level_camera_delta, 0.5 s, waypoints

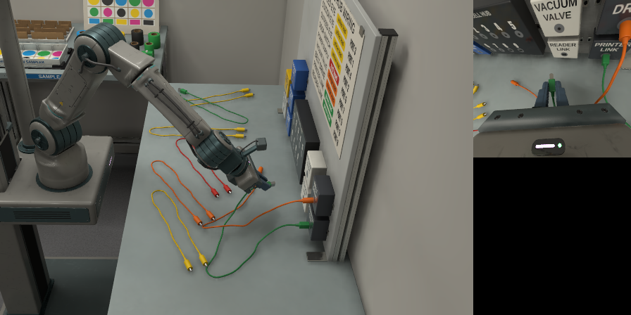R 110 864 1073, 60 72 35, 31 20 -93, 13. Base. Camera 968, 3 59 81, 100 -4 0

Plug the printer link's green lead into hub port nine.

R500505586571518516487 B500500500
